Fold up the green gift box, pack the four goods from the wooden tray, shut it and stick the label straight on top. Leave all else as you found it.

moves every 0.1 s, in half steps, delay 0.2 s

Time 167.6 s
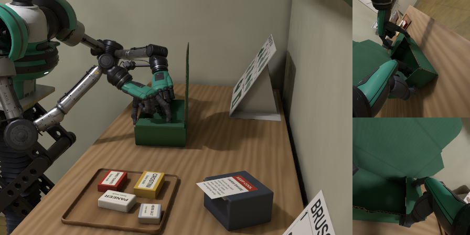C518 R484609587522597493592477469096t515490622i523606624m506606625r490540566l479539559e391614559 L492617636524597495505504600025t516473623i524432625m506434626r490459561l479460556e433584726

L508498506494500516500
L512492507490500532500
L517488508488500545500
L515488508489500549500
L512492507488500545500t500498500i500503500m500507498
L509500504490502538500r500500499l500500499
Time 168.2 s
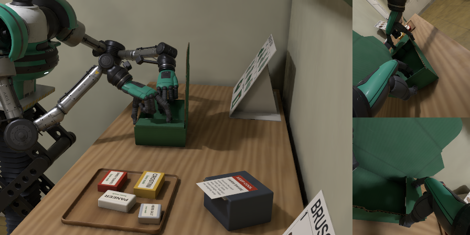C518 R484609587522597493592477469096t515490622i523606624m506606625r490540566l479539559e391614559 L493615636502599489504511599024t516472623i524434625m506434626r490459562l479460557e436584723

L507506502494502522500t500498500i500503500
L505510503499500511500t500497500i500503500m500507498
L503514503t500495499m500507498
L503520503t500494499i499503499m500507498l501500499
L503524503507498502500t500492498i499504499m500508498r500499500
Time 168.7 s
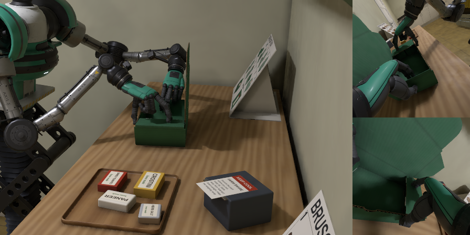C518 R484609587521597493592477469096t516490622i523606624m506606625r490540566l479539559e391614559 L493614636482597483502518598019t516471623i524437625m506437626r490459560l478460556e440584717

L503530503511498503500t500491498l500499499
L505534503516498504500t500490498i500504499m499509497l500499499
L505536503516500506500t500489498i500504499m499509497r500501500
Rt500499501 L504538501520500505500t501488497m499509497l500500499
Rt500497501m499488502 L504538501520498505500t501487497i499504499r500501501
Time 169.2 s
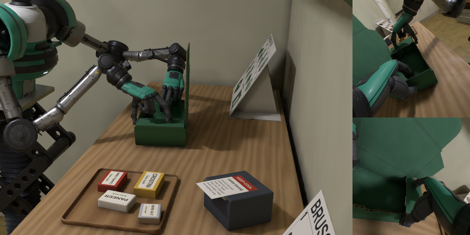C518 R484609587521597493592477469096t515491622i523606624m506606625r490540566l479539559e391614559 L493614636483598490502511599016t516470623i523440624m506439625r490457557l478459554e441583716

L502538501520498505500t501486496m500508497r500500501l500499499e509492489
L505538503516498506500t501485495i499503499l501499499
L503538503508498506500t501484495i500503499m500507498r499500502
L503538503498498507500t501488496i500502499m499504498r499500502l500500499
L503536503490498509500t500496499i500499500m500501500r500500501l499500500
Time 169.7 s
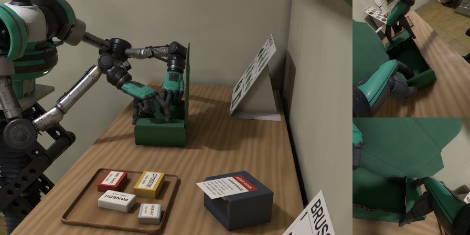C518 R484609587521597493592477469096t515488623i523606624m506606625r490540566l479539559e391614559 L493616636484599504503496600011t516470623i522444623m507444623r491457554l478459552e444580713

L503536503486496510500t500499500m500499500l500500501
L503536503490496509500t500498500m500498501
Lr500500502
Rm499489502 Lr500500502
L502532508t500494499
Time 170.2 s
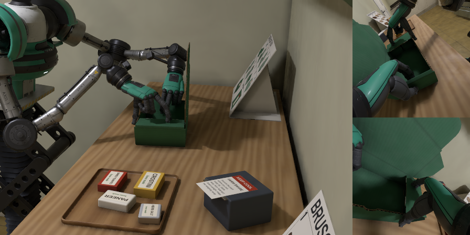C518 R484609587522597493592477469096t515488623i523606624m506606625r490540566l479539559e391614559 L493616635484599497503503600017t516476624i522443623m506443624r491457552l478459553e443582714

Rt499500500 L503520510t500493499r499500503
L502508514t500491499
L502496514t500490498r499500504
Rm499490502 L503488512t500492499i501496502m500501500r499502514l501502507
Rm499491502 L505488509491498505500t501489498i500501500m500505498r500503510l501502505
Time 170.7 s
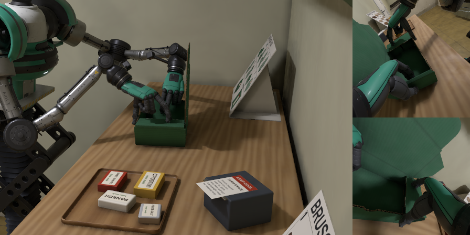C518 R484609587522597493592477469096t515488623i523606624m506605625r490540566l479539559e391614559 L493616635483599498503503600017t515474624i523442624m506441625r491457553l478459553e443581714

Rt501500500m500492501 L504494507487498504500t501485496i499506498m499510496r500501505l501501501
L503504503488498503500t501485495m499512494r500499498
Rm501492501 Lt502484495i499507498m499513494
Rm501493502 Lr500499497l501499498
Ll501499498
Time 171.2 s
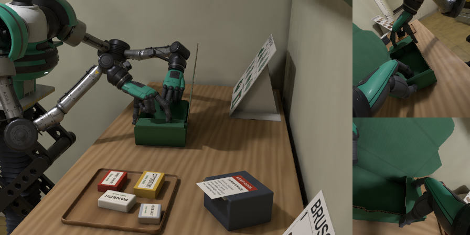C518 R484609587522597493592477468096t515487623i523606624m506605625r490540566l479539559e391614559 L493614637481598492502509600010t515468624i523443624m506442625r490458561l479460556e442582715

Rt501501501 Lr499499497l500499498
Rt500501501m501494502 Ll500500498
hold
L502502499t501485495m499512494r500500498l500499498
hold
Rm501495501
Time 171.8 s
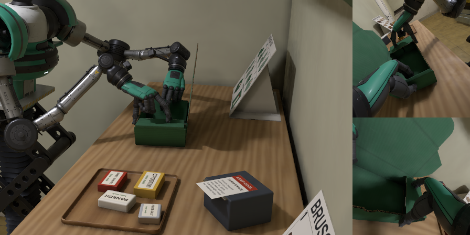C518 R484609587522597492592477468096t515488623i523606624m506605626r490540566l479539559e391614559 L493614637481598491502509600009t515467623i523443624m506442625r490457557l478459552e442582716

hold
L504502499498500501500t501493498i500503499m500506497
L502502501492500500500t501500500i500500501m501500500
Rm501496501 L502502501488500501500t500495499i500499500m501502499r500503510l501503508
L502504501488500501500t501486497i500503499m501506498r500502507l501502506
Rt499500500 L502508501490500501500t502480494i499508497m500510496r500500502l501500502
L502512499r500499498l501499498
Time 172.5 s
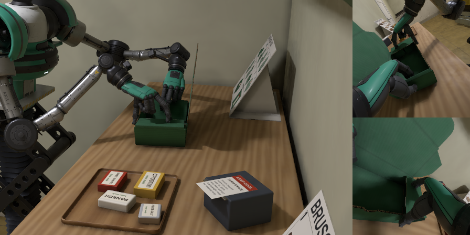C518 R484609587521597493592477468096t515488623i523606624m506605625r490540566l479539559e391614559 L493614637481597487502513599012t515468624i523442625m506441625r490458558l478459553e441583716

Rm501496502 L502514499t502481493i499508497m499510495
L501516498r500499498l500500498
L501522498505498503500r500499498l500500498
Rt501500500 L501528498509498502500r500499498l500500498
L501532498513500503500
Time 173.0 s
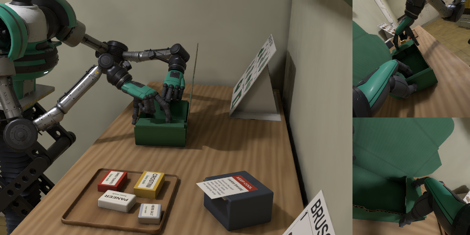C518 R484609587521597493592477468096t515488623i523606624m506606625r490540566l479539559e391614559 L493614637481597483502518598009t516467624i523443624m506442625r490458559l479460554e440584717

L501534498515500502500r500500498l500499498
L501538496518498503500
Rm501495501 L501538496519498503500
L501540496520498505500
L501542496520500505500
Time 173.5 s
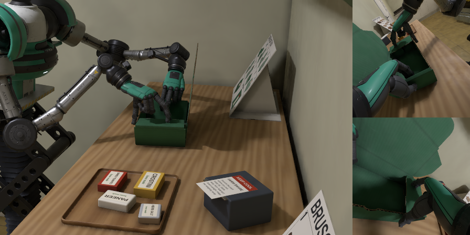C518 R484609587521597493592477468096t516488623i523606624m506607626r490540566l479539559e391614559 L493615637483598492502508600008t516467623i523444624m506443624r490456556l478459551e442582715

L501542496t501482494i499503499m500506498
L501540498502500506500t501484495m500504499
Rm501494501 L501540498493498506500t500492498i500500501m500501500r500500501
L501542498488498508500t500499500i500499500m500499500r500500501
L499542498490498507500t500499499i501498500m500498500
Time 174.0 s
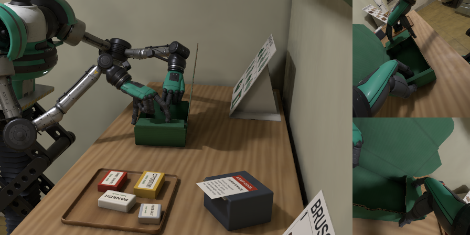C518 R484609587521597493592477468096t515488623i523606624m506607625r490540566l479539559e391614559 L493616636484599503502497600005t516468624i522447623m506447623r490457553l478459551e444581713

Rm500493501 L500540500t500498499i501497500m500497500r500500501
hold
Rt499500500 Li500499500
L500526506499498511500t500493499i500499500m500499500r499499503
Rt499501500 L499512511t500492498r499499504
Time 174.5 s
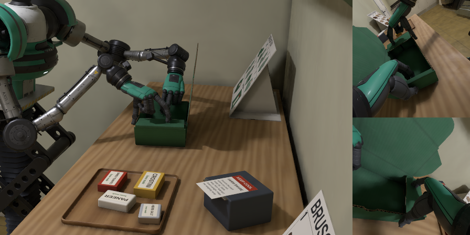C518 R484609587521597493592478468096t516487623i523606624m507607625r490540566l479539559e391614559 L494617635485599497502503600016t516475625i523445623m506444623r491458550l478459551e443582713

L499498513t500491498r499499504
Rt500501500m500494502 L501488510t501490498r499499504
Rt501502501 L502486508495500505500t500491499i500498501m500500501r499502514l501502508
L502490506490498503500t501487497i499503500m500504499r500503509l501502506e497498511
Rt502503501 L502496501488498503500t501486496i498506498m500507497r500501504l501500502e495500512
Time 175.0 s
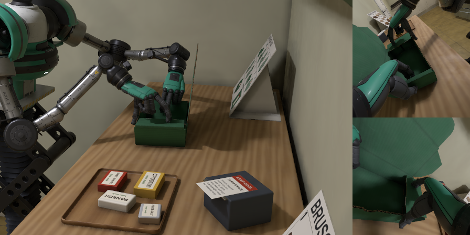C518 R484609587521597493592478468096t514486622i523606624m506606625r490540566l479539559e391614559 L493616636483598497502503600015t516472624i524443624m506441623r490457553l478459551e443582714

Rm501495502 L502502499t501490497i499506498r500499497
Lt501489497i499505498
Rt500499500 Lt501487496r500499497l500500498
Rt499499500m501496502 Lt501486495m499504498l500500498
Lt501485495i499505498m499506498r500499497l500500498
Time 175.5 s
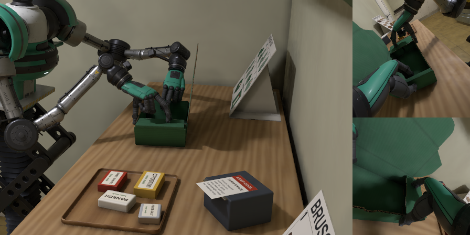C518 R484609587521597492592477468096t516489623i523606624m506605625r490540566l479539559e391614559 L493614637481598492502509600007t515467623i523445623m506445623r490458559l479460555e442582716

Li499506498l500499498
hold
Lt502485495m500506497l500499499
Rm501497501 Lm500507497
Li500506498
